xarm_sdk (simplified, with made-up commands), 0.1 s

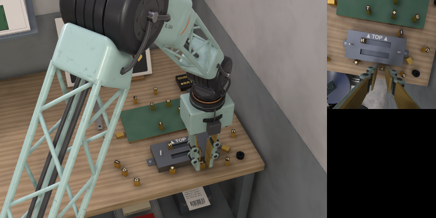R 765 54 42, 0 0 -100, 82 -58 0, 26. Base. Camera 30 -366 1077, 57 43 -70, 59 -81 -1
arm.set_servo_cartesian([765.0, 53.9, 41.6, -179.9, 0.1, 54.9])
arm.set_gripper_position(125)
base.move(0.0, 0.0, 0.0)

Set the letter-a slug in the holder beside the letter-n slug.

arm.set_servo_cartesian([765.0, 53.9, 34.7, -180.0, 0.0, 54.9])
base.move(-0.1, 0.1, 0.0)
